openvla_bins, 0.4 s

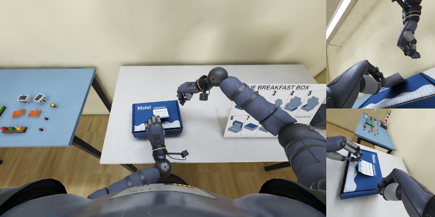R 100 -29 696, -4 61 79, -90 -37 24, 0, tips 14 57 118, 21 45 123, 4 44 121, -12 51 122, -27 53 110. L -29 52 675, -11 -50 86, 20 83 51, 0, tips 16 -44 123, 21 -54 125, 4 -54 125, -12 -50 122, -28 -52 109. Base. Head 0 58. Camera 726, 0 -52 -85

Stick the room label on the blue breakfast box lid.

128 128 128 128 128 128 1 128 128 128 128 128 128 128 128 128 128 128 128 128 128 128 129 142 139 127 128 128 0 128 128 128 128 128 128 128 128 128 128 128 128 128 128 128 128 128 128 128 128
